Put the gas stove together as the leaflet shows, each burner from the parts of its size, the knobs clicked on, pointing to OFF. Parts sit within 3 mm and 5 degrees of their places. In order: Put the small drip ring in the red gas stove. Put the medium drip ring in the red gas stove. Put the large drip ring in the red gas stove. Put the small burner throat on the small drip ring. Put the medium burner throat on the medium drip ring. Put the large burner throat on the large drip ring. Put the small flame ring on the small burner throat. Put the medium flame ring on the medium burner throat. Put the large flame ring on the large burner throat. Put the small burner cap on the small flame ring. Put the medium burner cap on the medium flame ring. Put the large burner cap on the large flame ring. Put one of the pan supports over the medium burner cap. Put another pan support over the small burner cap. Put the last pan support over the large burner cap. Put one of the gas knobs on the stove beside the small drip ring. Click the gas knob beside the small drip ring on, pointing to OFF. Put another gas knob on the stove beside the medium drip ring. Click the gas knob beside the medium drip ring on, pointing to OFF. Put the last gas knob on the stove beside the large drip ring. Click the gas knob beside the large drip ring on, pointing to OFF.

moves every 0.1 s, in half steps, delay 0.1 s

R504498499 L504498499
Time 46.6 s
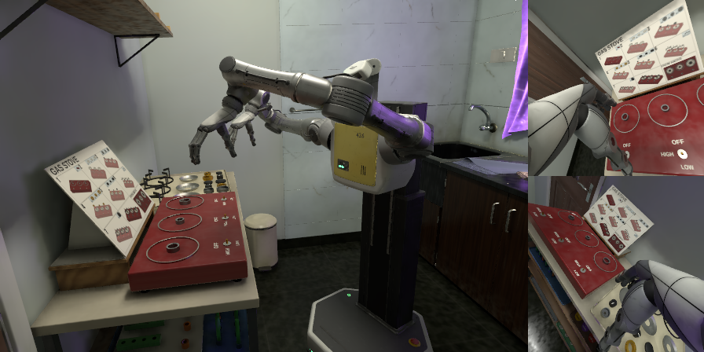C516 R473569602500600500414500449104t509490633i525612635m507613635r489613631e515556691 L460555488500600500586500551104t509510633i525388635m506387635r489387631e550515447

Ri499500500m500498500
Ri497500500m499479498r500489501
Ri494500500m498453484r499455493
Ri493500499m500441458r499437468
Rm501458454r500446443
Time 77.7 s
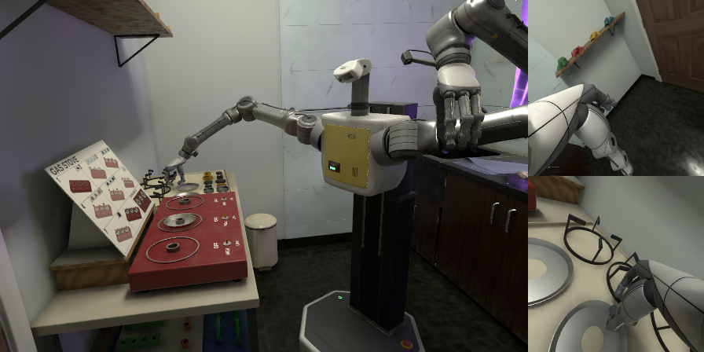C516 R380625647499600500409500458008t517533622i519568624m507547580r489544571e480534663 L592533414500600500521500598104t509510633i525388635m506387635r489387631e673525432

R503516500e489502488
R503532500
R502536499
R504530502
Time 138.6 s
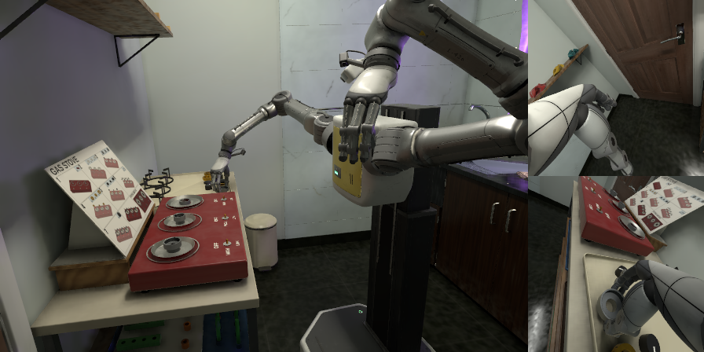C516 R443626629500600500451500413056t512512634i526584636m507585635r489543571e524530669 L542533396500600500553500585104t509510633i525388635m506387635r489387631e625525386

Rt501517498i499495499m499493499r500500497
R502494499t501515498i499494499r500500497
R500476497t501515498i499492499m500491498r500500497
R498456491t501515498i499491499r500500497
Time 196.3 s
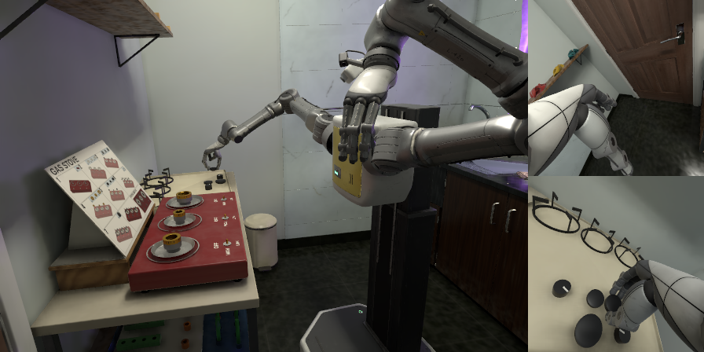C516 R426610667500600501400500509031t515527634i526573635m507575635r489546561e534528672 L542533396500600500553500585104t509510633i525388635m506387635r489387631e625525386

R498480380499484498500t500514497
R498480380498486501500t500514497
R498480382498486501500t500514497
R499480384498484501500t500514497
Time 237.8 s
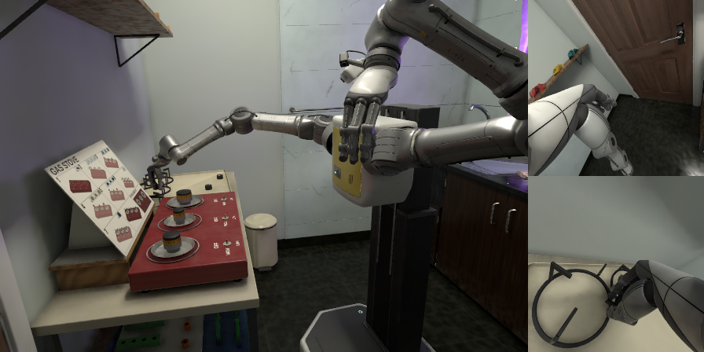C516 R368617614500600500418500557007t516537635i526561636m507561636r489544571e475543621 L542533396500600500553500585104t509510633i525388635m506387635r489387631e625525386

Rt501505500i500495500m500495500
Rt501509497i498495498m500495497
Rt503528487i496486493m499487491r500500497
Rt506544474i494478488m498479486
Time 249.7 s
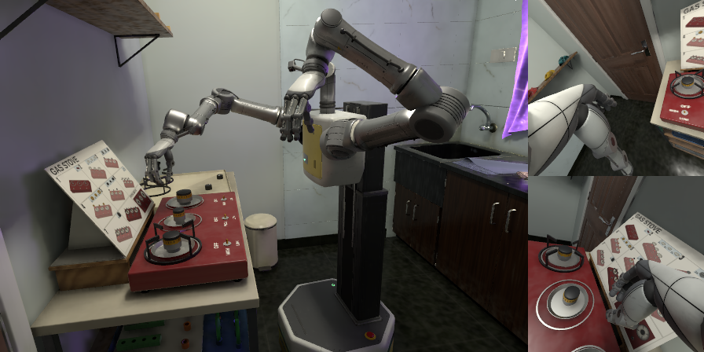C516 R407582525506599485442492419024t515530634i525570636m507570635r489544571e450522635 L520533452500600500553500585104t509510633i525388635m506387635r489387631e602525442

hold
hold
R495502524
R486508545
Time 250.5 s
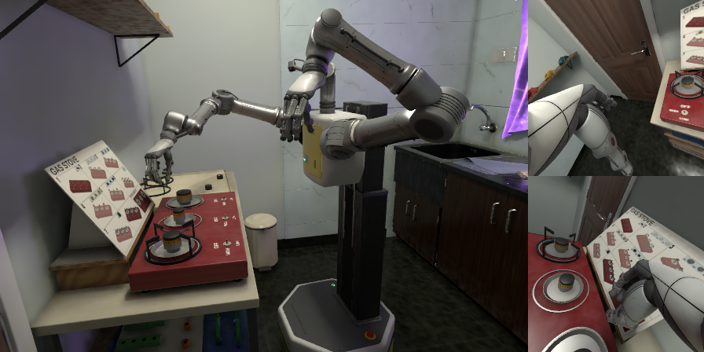C516 R400585541506599487442492419024t515530634i525570636m507570635r489544571e450524648 L520533452500600500553500585104t509510633i525388635m506387635r489387631e602525442

R464520603504498502500e506508562
R464520603506500501500
R464520603506500501500
R464520603504500502500
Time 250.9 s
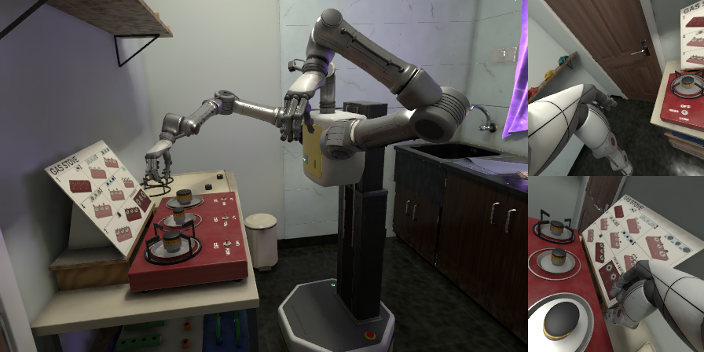C516 R393590562504599490442494419024t515530634i525570636m507570635r489544571e451526662 L520533452500600500553500585104t509510633i525388635m506387635r489387631e602525442

R464520603504500502500
R464520603504500502500e510516547
R463520602506498501500
R463520602506498501500
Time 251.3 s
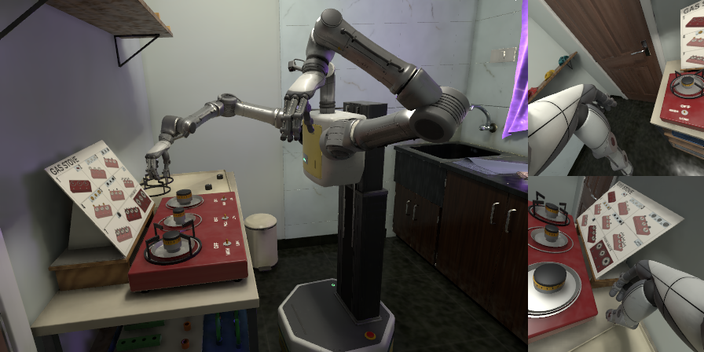C516 R385594583503600492443495418024t515530634i525570636m507570635r489544571e454530673 L520533452500600500553500585104t509510633i525388635m506387635r489387631e602525442

R464520603504500502500
R463520604505500504500e512520536
R464520603505500504500e510518530
R463522602506500501500e508522524
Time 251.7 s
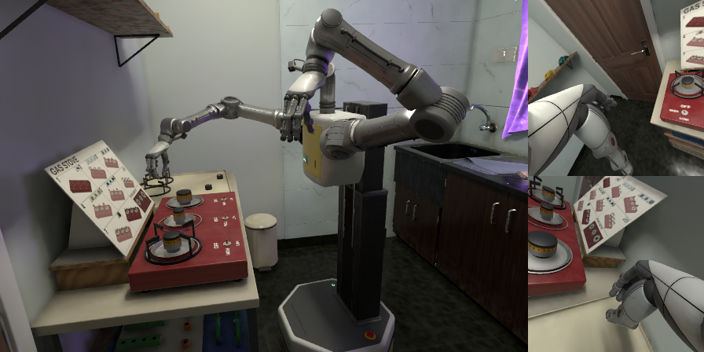C516 R378598601501600495443497418024t515530634i525570636m507570635r489544571e457534682 L520533452500600500553500585104t509510633i525388635m506387635r489387631e602525442

R463524602506500501500e505526521
R465524600e502528516
R467522594504500502500
R471522586504500502500
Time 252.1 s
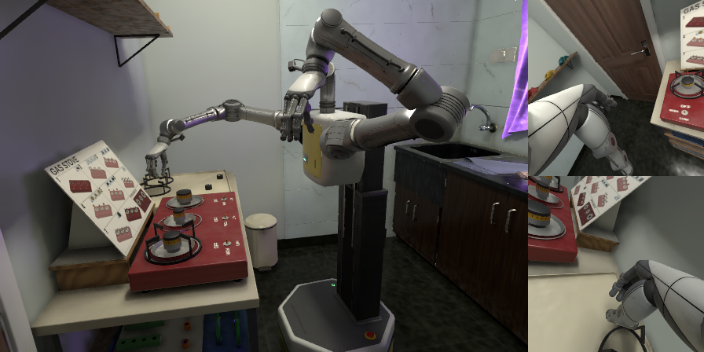C516 R370603622501600498443499418024t515530634i525570636m507570635r489544571e458539687 L520533452500600500553500585104t509510633i525388635m506387635r489387631e603525442

R477522569
R481520556
R487520539
R492516526501500502500
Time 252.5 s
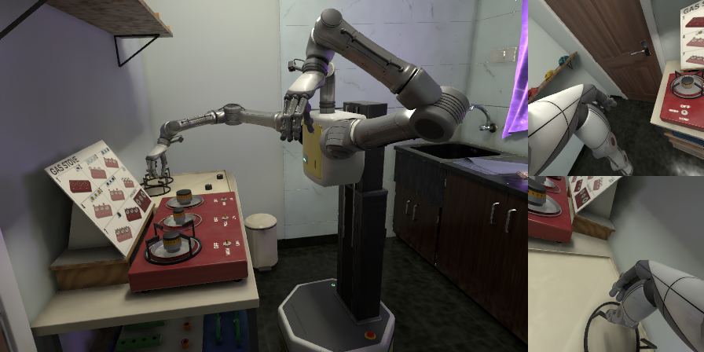C516 R365608636500600499444499417024t515530634i525570636m507570635r489544571e458544688 L520533452500600500553500585104t509510633i525388635m506387635r489387631e603525442

R498514514
hold
R503500500
hold
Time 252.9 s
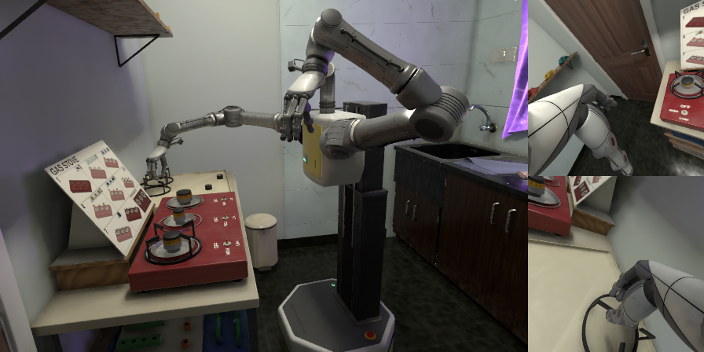C516 R364610638500600500444500417024t515530634i525570636m507570635r489544571e458546688 L520533452500600500553500585104t509510633i525388635m506387635r489387631e602525442

hold
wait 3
R502498499
hold
hold
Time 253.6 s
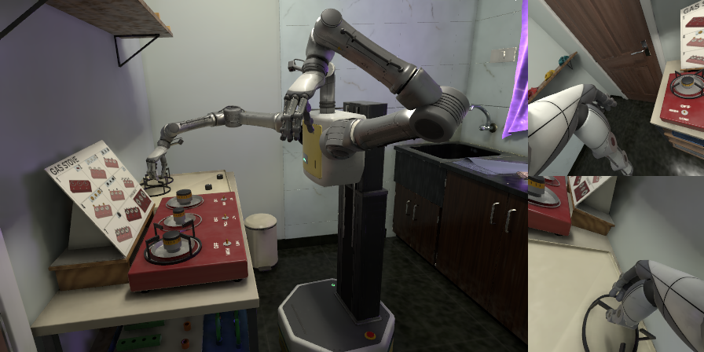C516 R364611637500600500444500417024t515530634i525570636m507570635r489544571e458546688 L520533452500600500553500585104t509510633i525388635m506387635r489387631e602525442

hold
R502512499
R502526496e494508489
R503532498
R502524499
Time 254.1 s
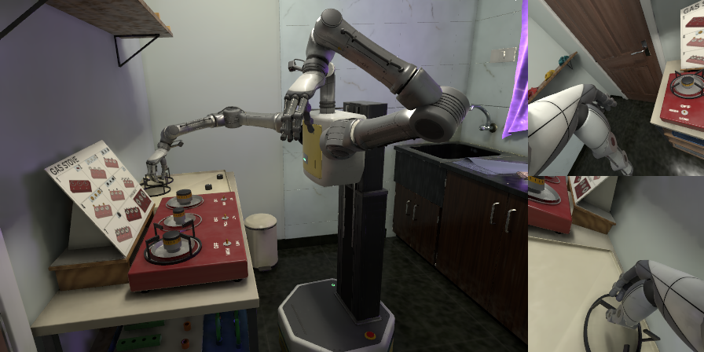C516 R364615637500600500444500417024t515530634i525570636m507570635r489544571e457547687 L520533452500600500553500585104t509510633i525388635m506387635r489387631e602525442

R503514500
hold
hold
hold
Rt501504500i500495500m500497500
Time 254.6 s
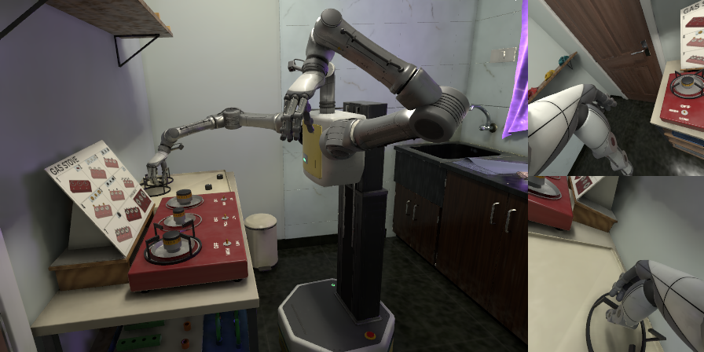C516 R364617637500600500444500417024t515530634i525570636m507570635r489544571e457548687 L520533452500600500553500585104t509510633i525388635m506387635r489387631e602525442

Rt501505500i500494500m500495500
Rt501505500i500493499
Rt501505500i500493499m500495500
Rt501504500i500494500m500495500
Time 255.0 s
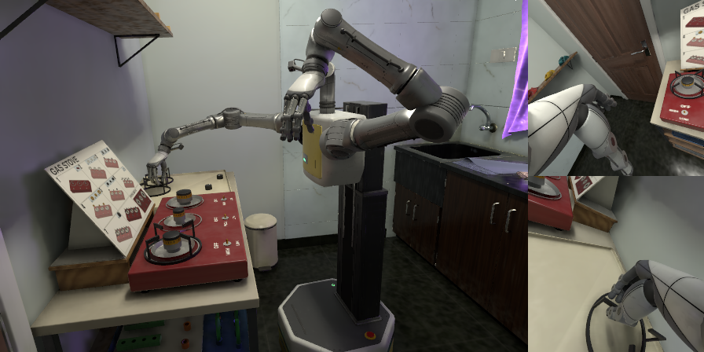C516 R364617637500600500444500417012t516536634i525563635m507565635r489544571e457548687 L520533452500600500553500585104t509510633i525388635m506387635r489387631e602525442

Rt501504500m500495500
Rt500500499i500495500m500495500
Rt500499500i500495500m500495500
Rm500495500
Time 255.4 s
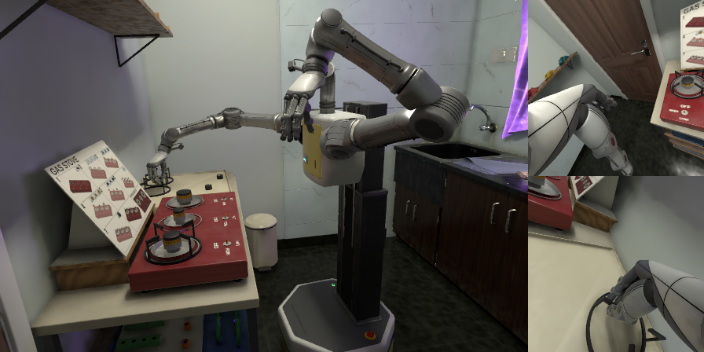C516 R364617637500600500444500417004t516538634i526558636m507559635r489544571e457548687 L520533452500600500553500585104t509510633i525388635m506387635r489387631e602525442

Rt501509498i499495498m500497498
Rt503529488i496487493m499489493r500500497
Rt506544475i494479488m498482487
Rt507546471i494476486m498480486r500500497
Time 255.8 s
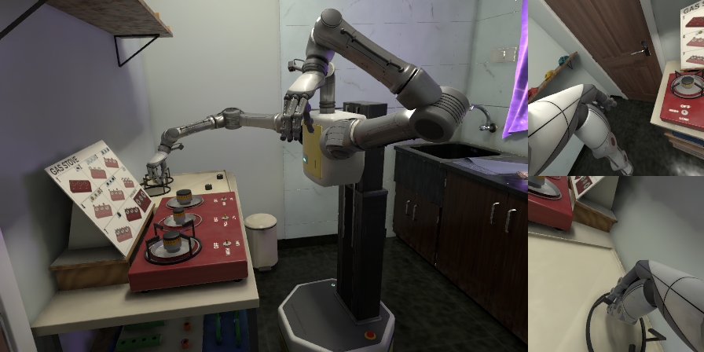C516 R364617637500600500444500417000t517541633i525556635m507556634r489544569e457548687 L520533452500600500553500585104t509510633i525388635m506387635r489387631e602525442

Rt506545472i494475486m497479486r500500497
Rt506544473m498479487r500500497
Rt506544473r500500497
Rt506544473r500501497
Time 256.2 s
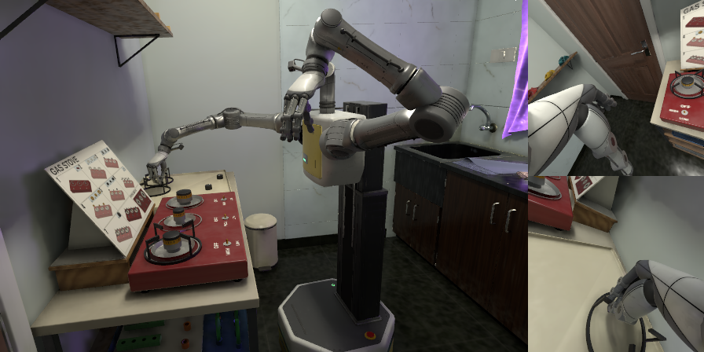C516 R364617637500600500444500417000t517541633i525556635m507556634r489544566e457548687 L520533452500600500553500585104t509510633i525388635m506387635r489387631e602525442

R501486502t506545473r500501497
R501464502t506545473r500501497
R505438496t506545473r500501497
R511416492t506544472
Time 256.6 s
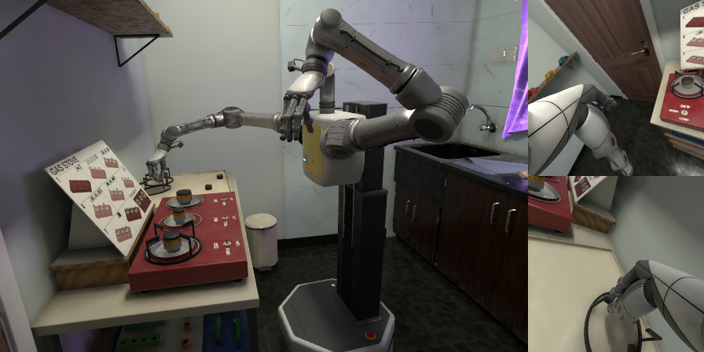C516 R364609636500600499444500417000t517542633i526556635m507556635r489545561e458545687 L520533452500600500553500585104t509510633i525388635m506387635r489387631e602525442

R523406478t506544472m498478485r500501499
R542412456501502502500t505544472r500501499e517444513
R557428436502502503500t505544473e519442513
R567444423501502504500t505544473e518448511
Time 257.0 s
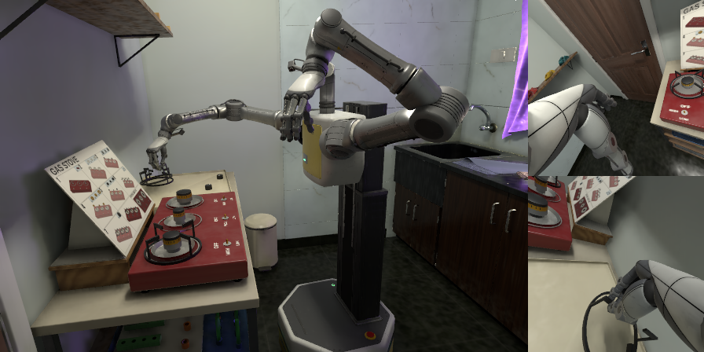C516 R371594628499600500443500418000t517542633i526556635m506556635r489546560e461534691 L520533452500600500553500585104t509510633i525388635m506387635r489387631e603525442

R571456418501502504500t505544473e516460508
R573466417501502504500t505544473e510466500
R574474415501500504500t505544473e508466494
R576478414501500504500t505544473
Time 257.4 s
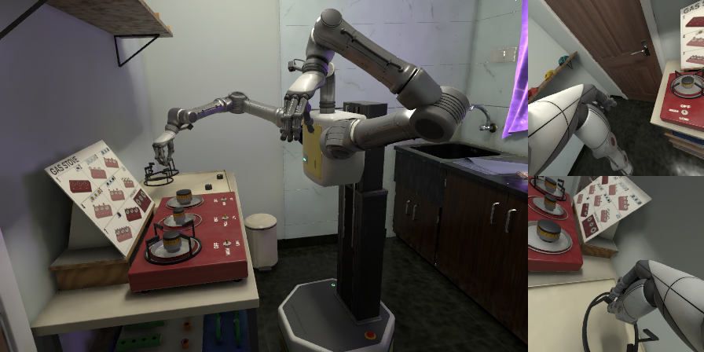C516 R385588611496600501442498419000t517542633i526556635m506556635r489546560e465526692 L520533452500600500553500585104t509510633i525388635m506387635r489387631e602525442

R575480413500502503500t505544473
R571482411500502503500t505544473
R568482407501502504500t505544473
R566482404499502506500t504544473
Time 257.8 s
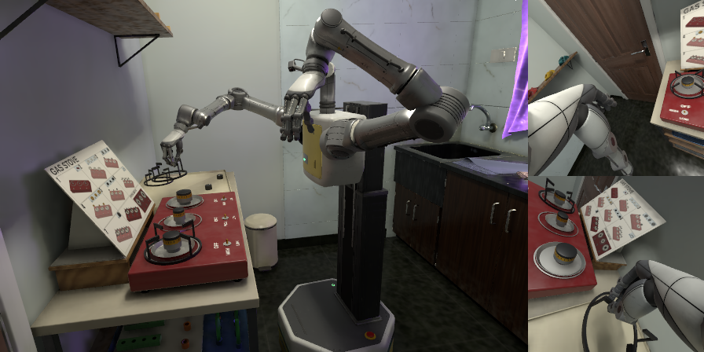C516 R400584592493600502441497419000t517542633i526556635m506556635r489546560e463522688 L520533452500600500553500585104t509510633i525388635m506387635r489387631e602525442

R562482405t504544473e478484449
R559482405500502503500t504544473
R555480402501502504500t504544473
R553482399502502506500t504544473
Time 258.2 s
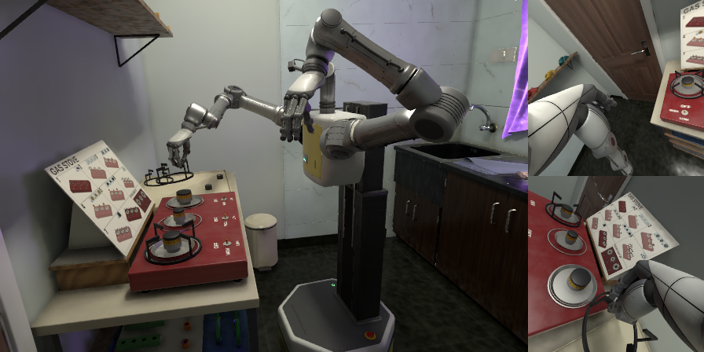C516 R413581570490600502439496421000t517542633i526556635m506556635r489546560e458520676 L520533452500600500553500585104t509510633i525388635m506387635r489387631e602525442

R549480397t504544473e473488413
R543482396501500504500t504544473e476486406
R540480396499502506500t504544473e480486403
R537480396499502506500t504544473e484490397
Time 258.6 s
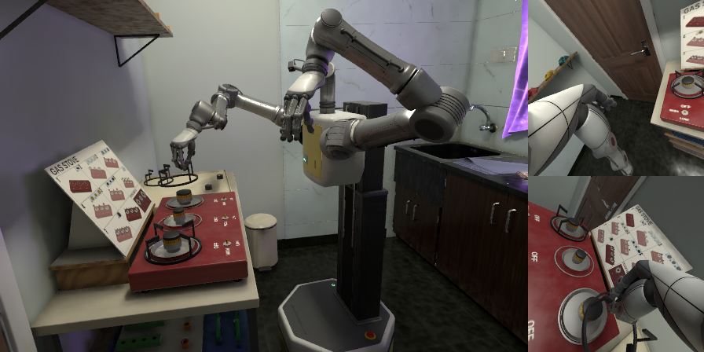C516 R420578550488599503439495421000t517542633i526556635m506556635r489546560e453517658 L520533452500600500553500585104t509510633i525388635m506387635r489387631e602525442

R535482395499502506500t504544473e491490393
R531482393502502506500t504544473e497490388
R529486391502502506500t503544473e502496384
R529492391499502506500t503544473e507500385
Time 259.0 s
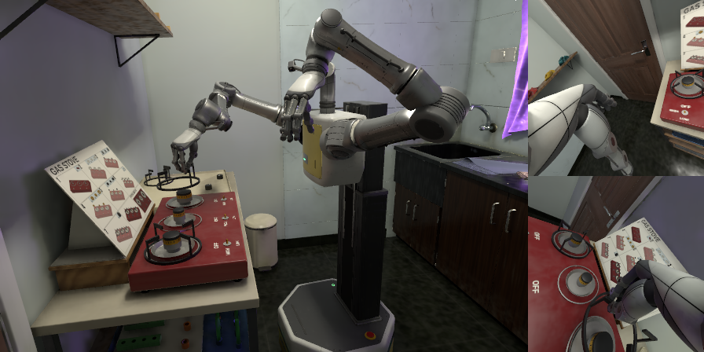C516 R426575528485599504438494422000t517542633i526556635m506556635r489546560e453515635 L520533452500600500553500585104t509510633i525388635m506387635r489387631e602525442

R529500391499502506500t503544474
R529512394499502506500t503544474
R526526404500500507500t503544474
R522542419t503544474e515534409
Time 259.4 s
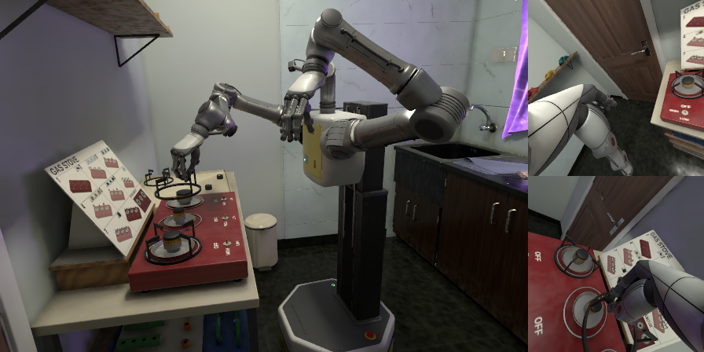C516 R432578506483598504437492423000t517542633i526556635m506556635r489546560e455518613 L520533452500600500553500585104t509510633i525388635m506387635r489387631e602525442

R516554441t503544474m498478485e512536429
R510556463500502503500t503544474
R505550484t503544474
R502542496t503544474
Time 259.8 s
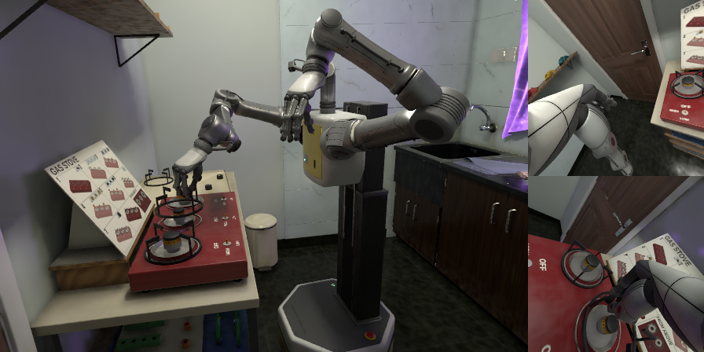C516 R434590496482598505436492423000t517542633i526556635m507556635r489546560e457525602 L520533452500600500553500585104t509510633i525388635m506387635r489387631e602525442

R501528502t503544474
R501516502t502543474
Rt502543474i493476487
R502498503t502543474
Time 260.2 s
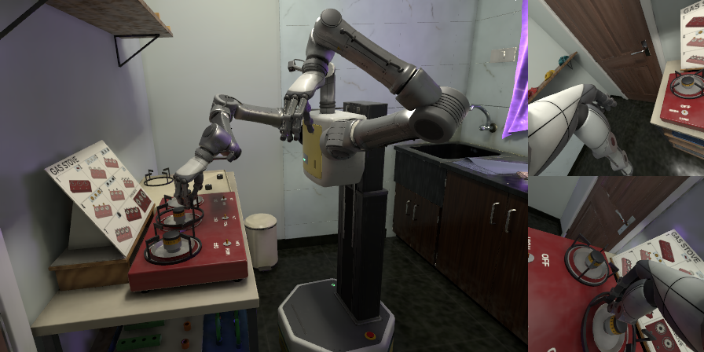C516 R434594495481598504437491423000t517541633i526556635m507556635r489546560e456528602 L520533452500600500553500585104t509510633i525388635m506387635r489387631e602525442

Rt502544474
Rt502543474
Rt502543474
Rt502543474
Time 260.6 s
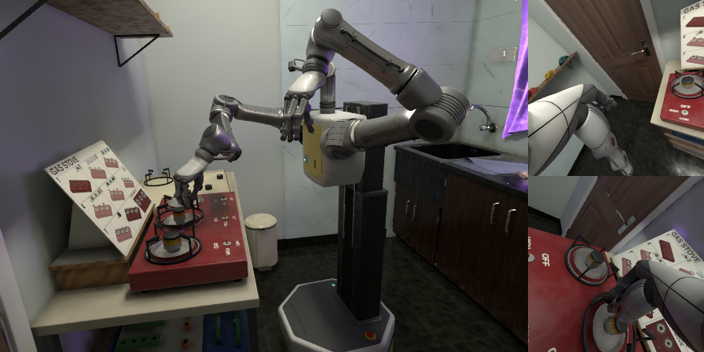C516 R434594496481598504437491423000t517541633i526556635m507556635r489546560e456528602 L520533452500600500553500585104t509510633i525388635m506387635r489387631e602525442

Rt502543474
R501496504t502543474
Rt502543474
Rt502543474
Rt502543474
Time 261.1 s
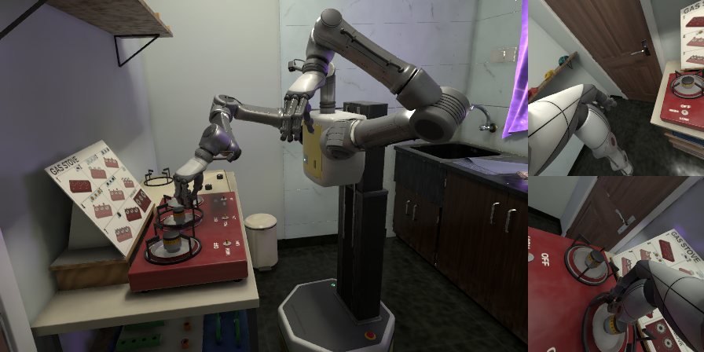C516 R434594496481598504437491423000t517541633i526556635m507556635r489546560e456528602 L520533452500600500553500585104t509510633i525388635m506387635r489387631e602525442

Rt502543474
Rt502543474
R501500504502496499500t502543474
R498504504500492497500t502543474
R498508504500492497500t501543474
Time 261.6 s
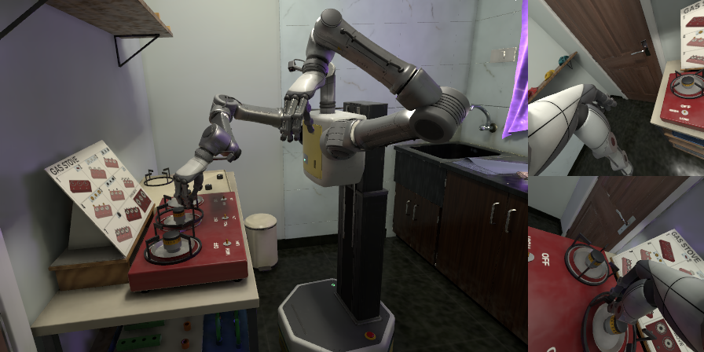C516 R434595496483598504439492421000t517541633i526556635m507556635r489546560e456529603 L520533452500600500553500585104t509510633i525388635m506387635r489387631e602525442

R501508504500496497500t501543474
R502508503t501543474
R502508503t501543474
R502506503t501543474
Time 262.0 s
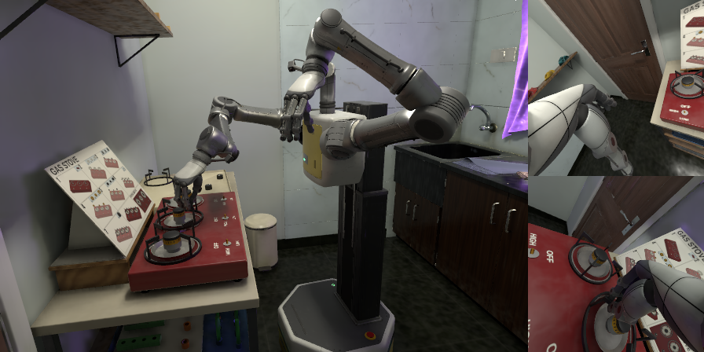C516 R433597496484599504440494420000t517541633i526556635m507556635r489546560e455530603 L520533452500600500553500585104t509510633i525388635m506387635r489387631e602525442

R502504503t501543474
R502504503t501543474
R502504503t501543474
Rt501543474
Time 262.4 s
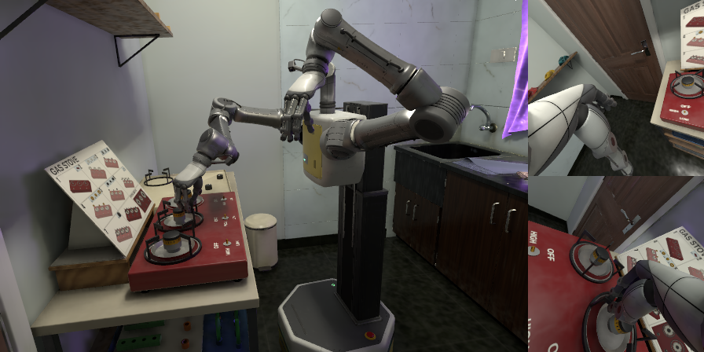C516 R433599496484599504440493420000t517541633i526556635m507556635r489546560e455532603 L520533452500600500553500585104t509510633i525388635m506387635r489387631e602525442

Rt501543474
R502498503t501543474
Rt501543474
Rt501543474
R501498502t499528487i496485493m498486491
Rt500505499i499497499m500497499
Rt500499500i499501500m499500500
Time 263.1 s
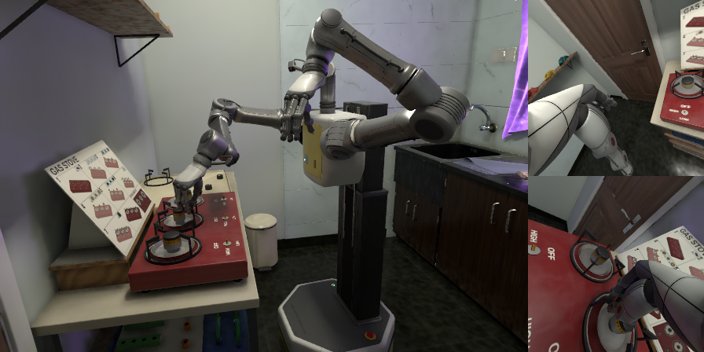C516 R433599496484599504440493420000t517541633i528555635m509556634r489546560e455532603 L520533452500600500553500585104t509510633i525388635m506387635r489387631e602525442

R502496503i498502500m498501500
Rt500501499m499501499
R502494503t500500499i500501500m500501499
Rt500498499i500504500m500504499
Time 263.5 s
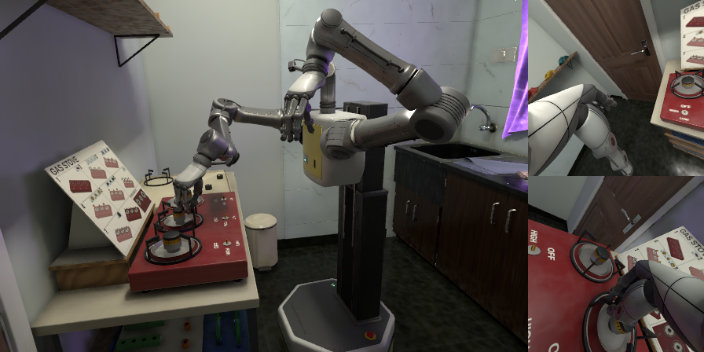C516 R433599496484599504440494420003t517538634i527557635m507558635r489546560e455532603 L520533452500600500553500585104t509510633i525388635m506387635r489387631e602525442

Rt499494500i499510500m500510500r500498504
Rt498490501i499512500m500512501r500497507
Rt499493501r500497507
Rt500497501r500499506
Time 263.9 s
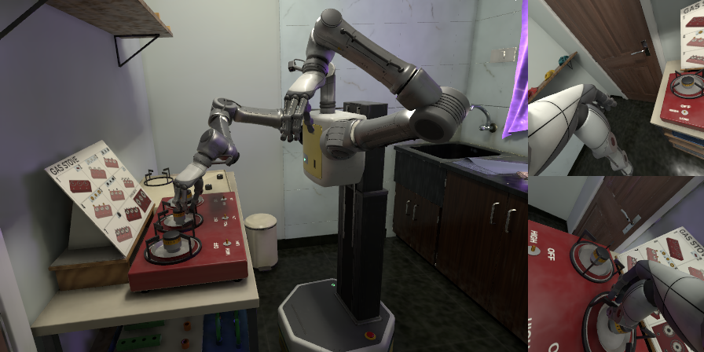C516 R434598496484599504440493420021t515531634i526568635m507569635r489544565e455531603 L520533452500600500553500585104t509510633i525388635m506387635r489387631e602525442

R500488503r500500505
R500468503t500501500e506480498
R496450515e504466509
R488444541500502500500e497460537
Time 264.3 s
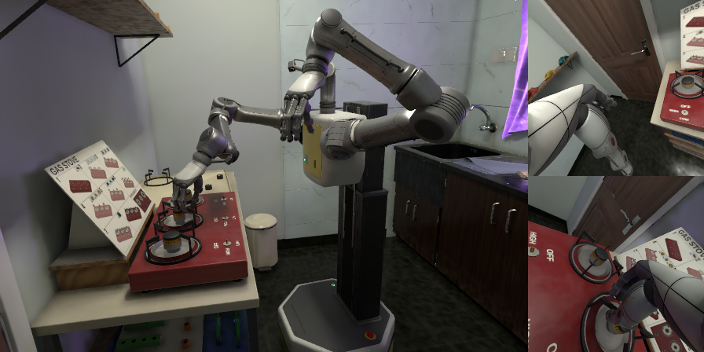C516 R433595496484599504440493420024t515530634i526570635m507571635r489543571e455527604 L520533452500600500553500585104t509510633i525388635m506387635r489387631e602525442

R475452573499506498500e487466564
R464468596499510498500e482476580
R458486608500516497500e481486586
R457498611500522497500e483496585
